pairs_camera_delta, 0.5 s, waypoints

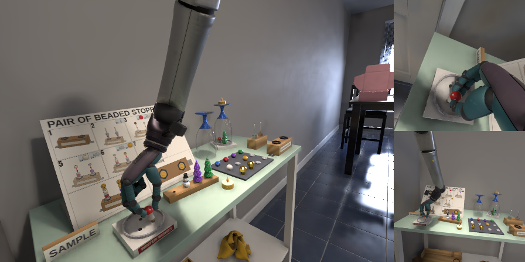R -115 179 434, 22 97 13, -85 25 -47, 14, tips 15 32 124, 24 61 125, 6 61 125, -10 43 56, -22 42 51. Camera 321, -7 -97 -23

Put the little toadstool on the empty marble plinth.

position x=+10 y=+9 z=+1 rotation rx=+2.8 ry=-2.5 rz=+11.0 grip=-13 thumb thumb_x=+1 thumb_y=+7 thumb_z=-2 index index_x=-1 index_y=-5 index_z=-1 middle middle_x=+0 middle_y=-3 middle_z=-1 ring ring_x=+0 ring_y=+0 ring_z=+0 little little_x=+1 little_y=+0 little_z=+0
